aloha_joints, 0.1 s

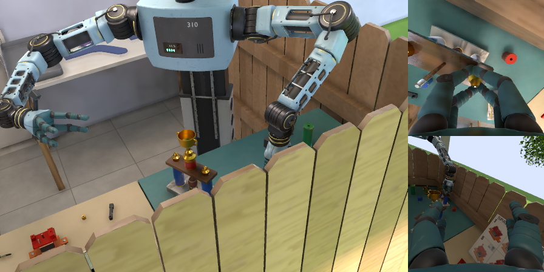R joints 66 65 -74 76 -10 70 153, 541 -227 388, 16 98 -7, 93 -13 35, 112, tips 19 -66 131, 19 66 131, -19 66 131, -19 -66 131. L joints -53 117 22 115 92 -53 -167, 396 337 156, 0 0 -100, 88 -47 0, 0, tips 19 -1 127, 19 -8 132, -19 0 128, -19 7 133. Torso joints 792. Base. Camera 1304 374 1035, -75 -22 -62, -22 97 -8
[-0.925, 2.037, 0.388, 1.999, 1.600, -0.926, -2.910, 0.00, 0.019, -0.001, 0.127, 0.019, -0.008, 0.132, -0.019, 0.000, 0.128, -0.019, 0.007, 0.133, 1.158, 1.127, -1.292, 1.329, -0.171, 1.218, 2.664, 1.00, 0.019, -0.066, 0.131, 0.019, 0.066, 0.131, -0.019, 0.066, 0.131, -0.019, -0.066, 0.131, 0.792, 0.000, 0.000, 0.000]

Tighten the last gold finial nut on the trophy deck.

[-0.926, 2.031, 0.392, 2.000, 1.597, -0.932, -2.455, 0.00, 0.019, 0.014, 0.129, 0.019, -0.009, 0.127, -0.019, -0.010, 0.128, -0.019, 0.009, 0.127, 1.159, 1.127, -1.292, 1.329, -0.171, 1.217, 2.665, 1.00, 0.019, -0.066, 0.131, 0.019, 0.066, 0.131, -0.019, 0.066, 0.131, -0.019, -0.066, 0.131, 0.791, 0.000, 0.000, 0.000]
